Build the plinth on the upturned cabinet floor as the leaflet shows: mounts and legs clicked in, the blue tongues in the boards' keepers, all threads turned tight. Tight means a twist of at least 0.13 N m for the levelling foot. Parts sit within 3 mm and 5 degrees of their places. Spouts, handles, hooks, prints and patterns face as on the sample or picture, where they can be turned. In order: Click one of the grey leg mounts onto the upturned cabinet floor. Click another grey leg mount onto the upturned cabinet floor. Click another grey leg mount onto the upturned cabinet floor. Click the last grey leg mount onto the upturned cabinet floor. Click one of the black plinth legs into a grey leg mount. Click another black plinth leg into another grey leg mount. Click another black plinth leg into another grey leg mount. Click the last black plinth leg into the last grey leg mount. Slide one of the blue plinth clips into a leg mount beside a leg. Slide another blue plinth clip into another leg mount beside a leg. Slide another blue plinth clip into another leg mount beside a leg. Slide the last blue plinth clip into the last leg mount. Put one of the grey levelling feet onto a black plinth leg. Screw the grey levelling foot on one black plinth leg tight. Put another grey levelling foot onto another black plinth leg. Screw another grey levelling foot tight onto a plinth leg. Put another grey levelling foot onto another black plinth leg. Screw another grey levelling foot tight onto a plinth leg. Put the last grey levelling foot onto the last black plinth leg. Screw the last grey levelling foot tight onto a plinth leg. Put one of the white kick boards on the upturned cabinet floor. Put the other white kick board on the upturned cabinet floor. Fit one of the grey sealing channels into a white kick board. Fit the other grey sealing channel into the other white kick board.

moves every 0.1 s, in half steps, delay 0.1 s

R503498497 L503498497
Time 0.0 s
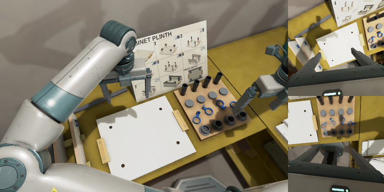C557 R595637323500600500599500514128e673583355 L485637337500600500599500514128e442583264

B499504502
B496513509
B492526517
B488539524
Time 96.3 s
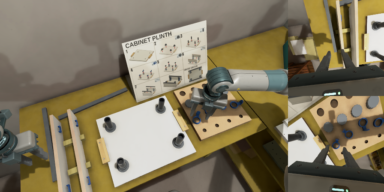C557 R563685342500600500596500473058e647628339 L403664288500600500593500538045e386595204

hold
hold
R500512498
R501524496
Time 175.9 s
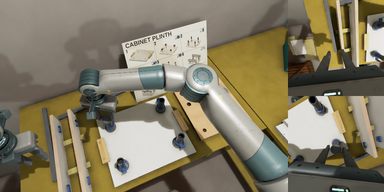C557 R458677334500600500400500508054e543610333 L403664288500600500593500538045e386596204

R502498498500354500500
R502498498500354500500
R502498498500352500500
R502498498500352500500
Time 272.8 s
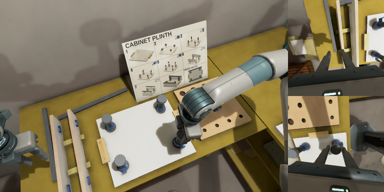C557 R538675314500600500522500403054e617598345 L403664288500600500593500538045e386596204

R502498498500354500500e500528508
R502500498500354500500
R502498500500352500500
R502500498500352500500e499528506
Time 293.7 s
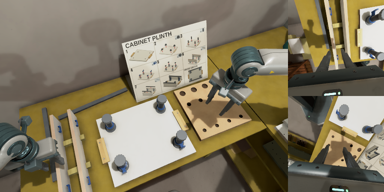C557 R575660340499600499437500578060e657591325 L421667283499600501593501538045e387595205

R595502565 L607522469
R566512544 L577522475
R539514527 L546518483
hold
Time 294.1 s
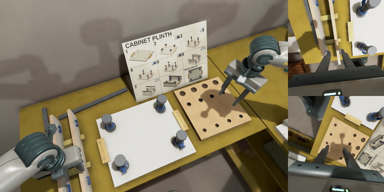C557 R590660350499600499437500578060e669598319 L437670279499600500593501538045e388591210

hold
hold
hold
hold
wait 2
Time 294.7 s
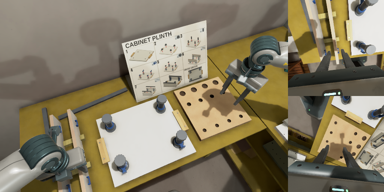C557 R591661351500600500437500578060e670599319 L439672278500600500593500538045e388591211

R496498497 L500500500
hold
hold
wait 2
L494500507
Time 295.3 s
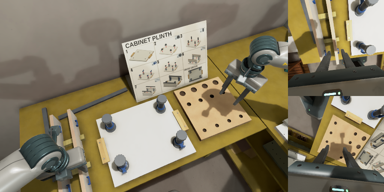C557 R591661351500600500437500578060e669599319 L439672278500600500593500538045e388591211

L489500522
L478504548
L468506573
L460516596e514498568
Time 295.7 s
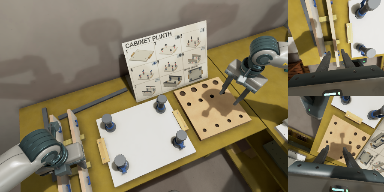C557 R591661351500600500437500578060e669599319 L436672285500600500593500538045e389591215

L456528605e517502577
L460552596e515514577
R501498496 L466574575e508532569
L478586546e502540551
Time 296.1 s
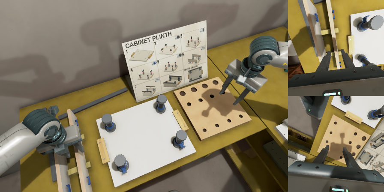C557 R591661351500600500437500578060e669599319 L430678299500600499593500538045e391592224

L487586522e499540536
L496572507e495540523
L500552500e495536515
L500528498
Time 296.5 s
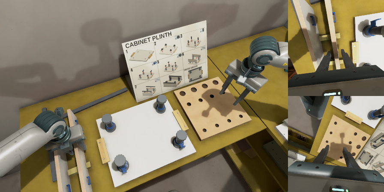C557 R591661351500600500437500578060e670599319 L428691304500600500593500538045e391598231

L500512498
hold
L500500498500500500460
L500500498500500500460
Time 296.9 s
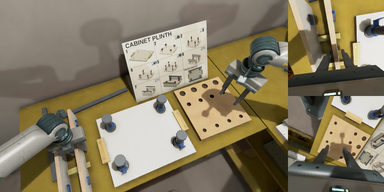C557 R591661351500600500437500578060e670599319 L428694304500600500593500538045e390601232

L500500498500500500461
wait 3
L500486498
L500470498
L502438500
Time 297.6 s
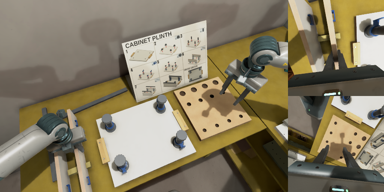C557 R591661351500600500437500578060e670599319 L428694304500600500593500538014e390601232

L504408501
L512384509e517446497
L521376517
L531386527500508500500
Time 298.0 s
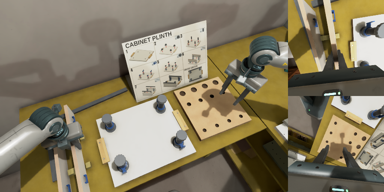C557 R591661351500600500437500578060e670599319 L428682304500600500593500538014e391596230

L538406532500518500500
L543428538500530500500
L546444542500540500500
L551458547502546500500
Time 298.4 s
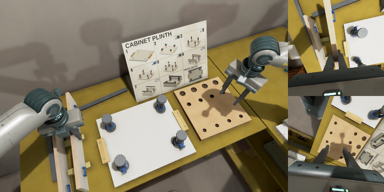C557 R591661351500600500437500578060e669599319 L434666310500600500595500530014e395588234

L555470550502548500500e538484563
L559480551502548500500e539488565
L558486553500548500500e541492568
L558490553500548500500e541498570
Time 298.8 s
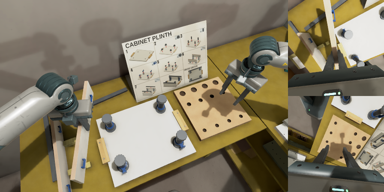C557 R591661351500600500437500578060e669599319 L442660318500600500600500503014e401585244

L558492553500548500500e541502568
L560494553502548500500e543506568
L558494553502548500500e545508567
L560494553502548500500e548508565
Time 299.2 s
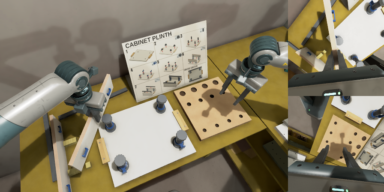C557 R591661351500600500437500578060e670599319 L452659327500600500597500476014e408585255

L558496553500548500500e548512565
L558494553500548500500e550510564
L558496553500548498500e552510562
L558496553502548498500
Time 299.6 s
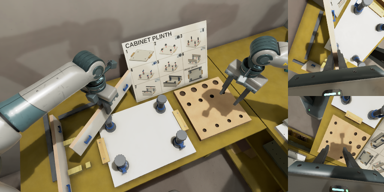C557 R591661351500600500437500578060e670599319 L462659336499600499587500450014e416586265

L558496553502548500500
L558498553502548500500
L558502553502548500500
L556508553500548500500
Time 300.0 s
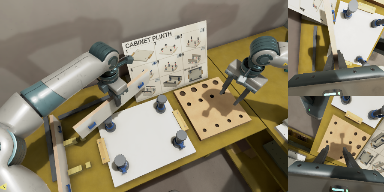C557 R591661351500600500437500578060e670599319 L471659346500600500569500428014e424588274

L555516550500546500500
L552526546500544500500e555530548
L543542538502538500500e546534542
L529562527502526500500e530540533
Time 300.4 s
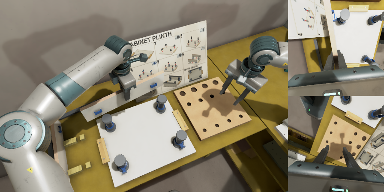C557 R591661351500600500437500578060e670599319 L481662354500600499548499412014e434592283

L514576513e512546523
L505570503e501542515
L500554498e498534510
L499530496e499522506
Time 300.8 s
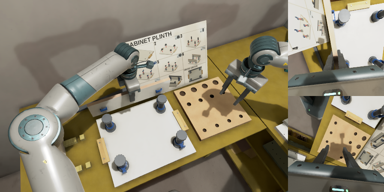C557 R591661351500600500437500578060e669599319 L484673358499600500537500407014e437599288

Le501512504
hold
hold
L498496498
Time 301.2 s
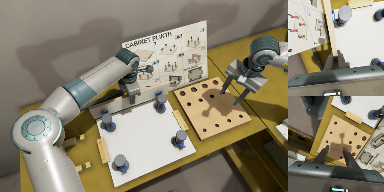C557 R591661351500600500437500578060e670599319 L484678358499600500537500407014e436601288

hold
hold
hold
L499494496
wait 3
L499502494
L502508492
L502516490500500498500
L502520490
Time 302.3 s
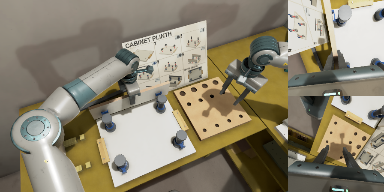C557 R591661351500600500437500578060e670599319 L484678358499600500537500407014e436601288

L500524492
L499526494
L501528496
L500528498
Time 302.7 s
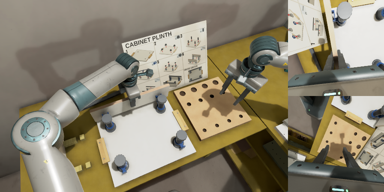C557 R591661351500600500437500578060e670599319 L485683357500600500537500407014e435604288

L500528498
L498528498e507514508
L499532496
L498536498
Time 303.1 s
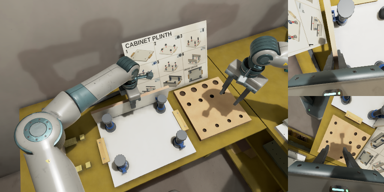C557 R591661351500600500437500578060e670599319 L485686357500600500537500407014e435606288

L498536498
hold
hold
L499510496
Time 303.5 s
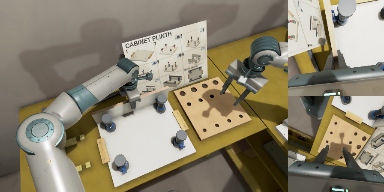C557 R591661351500600500437500578060e669599319 L485690357501600500538500407015e435608289

hold
hold
L499500496
L499498496500500502522
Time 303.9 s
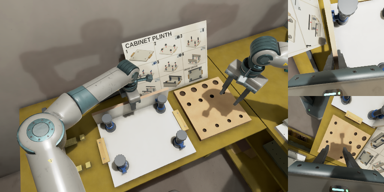C557 R591661351500600500437500578060e669599319 L485690357501600500537500407014e435608289

hold
hold
hold
L500494498500500500508
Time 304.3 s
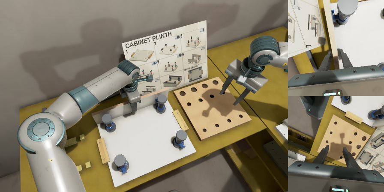C557 R591661351500600500437500578060e669599319 L485690357500600500537500407036e435608289

L498484498
L498470498
L499442496
L499420496
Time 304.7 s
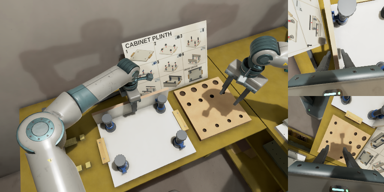C557 R591661351500600500437500578060e670599319 L485688357500600500538500407044e435607289

L495412495500504500500e504454489
L487418493500508500500
L465434482500522500500
L440450473500534500500
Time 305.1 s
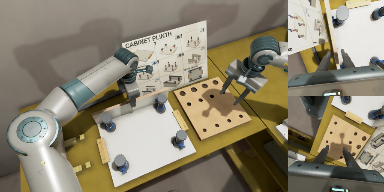C557 R591661351500600500437500578060e669599319 L483673356500600500533500406044e434598286

L421466465500542500500
L412476461500546500500
L409486458500548500500e435506452
L407490458500550500500e437506450
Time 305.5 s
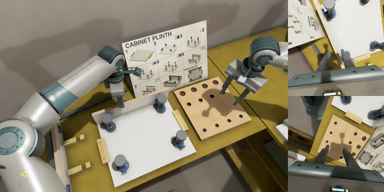C557 R591661351500600500437500578060e669599319 L471669351500600500512500401044e426598280

L406492460500550500500e439508449
L406494460500550500500e441512449
L407496458500548500500e444512447
L407498458500548500500
